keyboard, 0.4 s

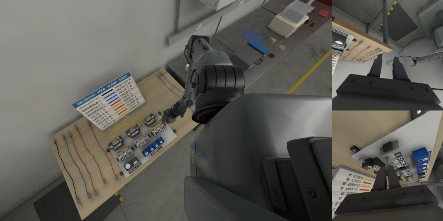R -30 866 274, -56 82 -14, 31 5 -95, 12. L -155 751 -327, -68 73 5, -24 -16 -96, 31. Base. Head -87 67. Camera 966, 0 92 39, 100 0 0

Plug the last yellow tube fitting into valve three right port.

R> f5 x12
